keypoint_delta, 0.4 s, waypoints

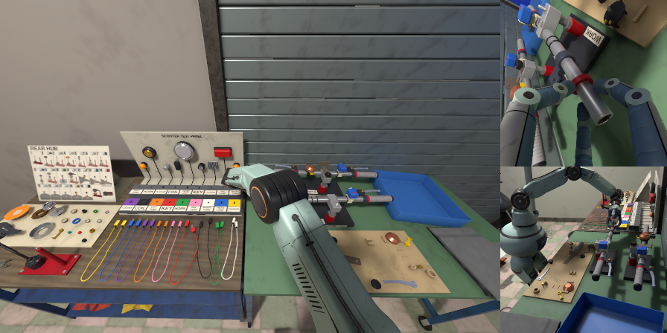R 137 614 503, 85 53 1, -53 85 -2, 27, tips 0 -21 147, 19 11 147, -19 11 147. Base. Camera 740, 0 64 77, 100 0 0

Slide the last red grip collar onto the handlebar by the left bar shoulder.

R504500500498503500503496500t500500500i498499499m502499499 B500500500
